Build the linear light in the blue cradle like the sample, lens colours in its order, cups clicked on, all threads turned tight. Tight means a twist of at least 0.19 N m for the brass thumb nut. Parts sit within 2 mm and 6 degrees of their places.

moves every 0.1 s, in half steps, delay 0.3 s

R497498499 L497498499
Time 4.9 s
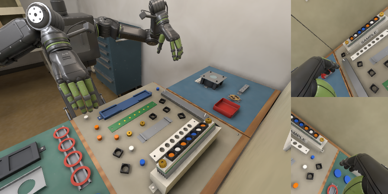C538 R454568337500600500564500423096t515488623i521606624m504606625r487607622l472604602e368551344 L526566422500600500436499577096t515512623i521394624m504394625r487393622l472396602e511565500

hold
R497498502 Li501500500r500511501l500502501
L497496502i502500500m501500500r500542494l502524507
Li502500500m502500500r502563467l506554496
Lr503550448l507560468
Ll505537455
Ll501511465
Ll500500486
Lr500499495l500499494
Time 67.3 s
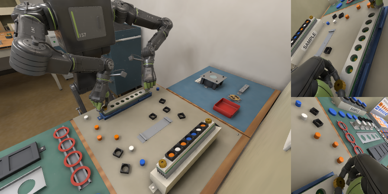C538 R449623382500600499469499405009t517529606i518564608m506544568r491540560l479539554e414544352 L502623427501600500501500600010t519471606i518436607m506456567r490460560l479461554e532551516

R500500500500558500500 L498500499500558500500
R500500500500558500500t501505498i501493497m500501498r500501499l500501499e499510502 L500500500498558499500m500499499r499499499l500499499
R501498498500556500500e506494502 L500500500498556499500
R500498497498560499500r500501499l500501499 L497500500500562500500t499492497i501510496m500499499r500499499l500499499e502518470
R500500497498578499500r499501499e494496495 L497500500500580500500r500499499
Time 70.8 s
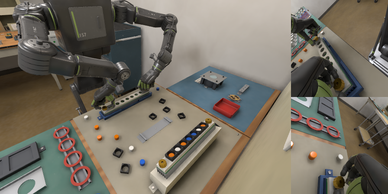C538 R449623382500600500405500468018t517523606i517570607m506544574r490541565l478539559e417544354 L502623427499600500581500559017t517476607i517430608m506457574r490460564l478460558e537544503

R497498500500438500500 L494498500499438502500e483532538
R497498500500436500500 L496498502499436502500e475552542
R497498500501434498500 L499498502500432500500e472558536
R497498500501432498500e491482492 L500498500501428498500
R497500497500422500500e480486486 L498498499501418498500
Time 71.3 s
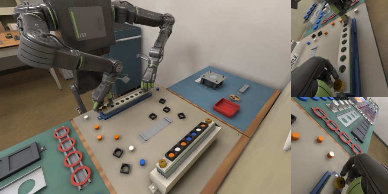C538 R449623382500600500442500419018t517523606i517570607m506544574r490541566l479539559e420539355 L502623427500600499532501595017t517476607i517430608m506457574r490460566l479461559e534545514

R497500497500408500500 L498498499498406499500
R497498497501398498500 L498496499498396499500
R498498499501390498500t500501500i500499500e433474467 L497498500498388499500t499499500i500501500
R497498500500410500500t500505500i500495500e416502463 L496498502500408500500t500495500i501505500
R497498500498446499500e431516473 L494498500501444498500
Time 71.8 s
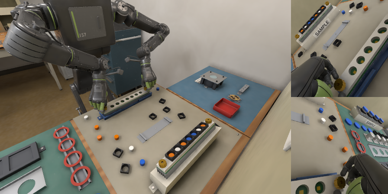C538 R449623382500600500514500401018t517523606i517570607m506544574r490541566l479539559e417533353 L502623427500600499457501590017t517476607i517430608m506457574r490460566l479461559e528560518

R499498502500476497500i501495500 L497500500503476497500i501505500
R499498502t500502500i500501500e481506494 Lt500498500i500501500
R500498503500508500500i500501500e497512500 L499500502500508500500t500502499i500501499
R500498503500522500500t501502500e509514502 L499500502500522500500t500498498i500505498m500500499r500500499l500500499
R499498502500552500500t500500499i500496499 L499500502501552498500t500493497i501509496m500500497r500500497l500500497
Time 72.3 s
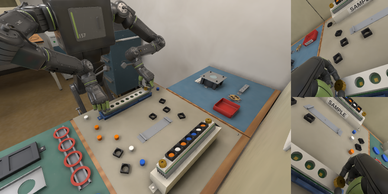C538 R449623381500600500565500424011t517528606i517566608m506544574r490541566l479539559e402531346 L502623427501600499415502552011t517472607i518435608m506457574r490460566l479461559e521577506

R500498500500590500500t500504498i501492497m500500497r500500497l500500498e546550523 L497498500503590500500t501491497i502510496
R499500502500606500500t501509496i502489495e551556530 L499498502502606501500m500500497r500500497l501500497
R499498504499604502500m500500497r500500497l501500497 L499500502499604502500t501490496i502511495m500500497r500500497l501499498
R497498503499594502500t502510496i502490496m500500497r500500497e543522526 L496500502499596502500m500500497l501499498
R499498502500582500500t502510496m500500497l501501498e549484523 L496500502500582500500i502512495m500500497r500500497l500500498
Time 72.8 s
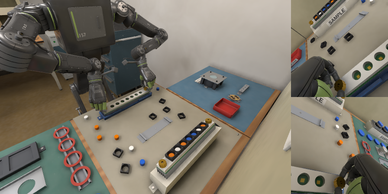C538 R449623381501600501521501402010t516529606i518564607m506544572r490541564l479539558e407538348 L502623427501600500450500586010t518471606i518436607m506457571r490460563l479461557e525568514

R500498500498572499500m500500497r500500497l500500498e537482515 L497500500499572502500e521452484
R500498500498568499500m500500497l500500498 L497500500499568502500m500500497r500499497l500500498e526448467
R499498502500566500500m500500497r500501497l500500498 L497500500500566500500t500492497i502511496m500500497l500499498e526448457
R497498500500562500500e502510504 L497500500501562498500
R497498500500562500500m500500497r500501497l500501498e507494504 L499500502500560500500i502510496m500499498r499499499l500499499
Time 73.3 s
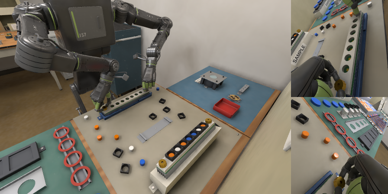C538 R449623382501600500446500416009t517530606i518565608m506544568r490540560l479540555e417542354 L502623427500600499527501596009t518471606i518436608m507457567r491460559l479460554e532550518

R500498500500560500500 L499500502500562500500t500493497l500499499
R500498500500572500500e498494496 L499500502500574500500t500494497i501509496m500499499r499499499e506506450
R498498499500592500500t501508497i501491496m500501499r500501499l500501499 L496500502500594500500r500498499
R498498499500606500500e470508485 L496500502498608499500t500495498i501508497
R498498499500612500500r499502499 L496500502500614500500
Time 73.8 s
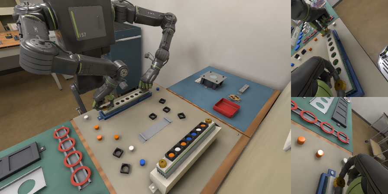C538 R449623382500600500408500461009t517530606i518564608m506544563r490541557l478541552e418544355 L502623427499600500576501565010t518471606i518436608m507456563r490459557l478459551e536543508

R498498499498618499500 L496500502501620498500e492506389
R498498499498620499500t502507497i502492496 L496500502500620497500
R498498499501618498500i501492496 L496500502500620497500
R497498497501618498500 L497500503500620497500e475494406
R497498497498620499500 L499500502500620497500
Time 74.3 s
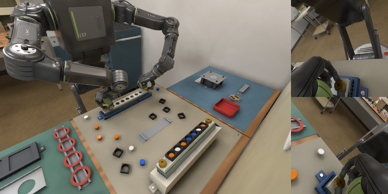C538 R450623382500600499419500558010t517530606i518564608m506545563r490543556l478542551e409547351 L501623426498600500595501469010t517471606i518436608m506455563r490457556l478458551e537546485

R497498497498620499500 L500500503501620498500
R497498497500592500500t501504498i501495498 L500500503501594498500t500498499i501504499e480486449
Rt500501500i500499500 Lt500499500i500501500
R499498502498484499500t500498500i500502500 L502500501500484500500t500502500i500498500
R500500503498428499500t500495501i500504499 L502500501500428500500t499504501i499496500
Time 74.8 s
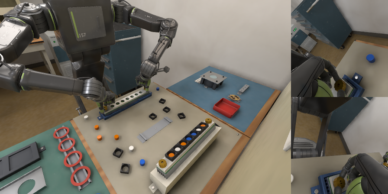C538 R450623381500600500514500599010t517530606i517565608m506545563r489543556l478542551e384549345 L500623427499600501516501401010t517471606i518436608m506455563r490457556l478458551e531545462

R502500504500394497500t500495500i500504499 L502500501499392502500t499506500i499494499m500501502r500501502l500501501
R500498506501382498500 L502498501499380502500m500501506r500502504l500501503e526510574
R498496506500380500500m500499504r500498504l500499503 L502498501499382502500t500501499i500498500m500502507r500501503l500501503
R496496505498378499500m500499506r500499503 L499496502499380502500m500500506r500501506l501501506e522502592
R497498503498378499500m500500506r500498507l501498506 L499498502500380500500m500500505
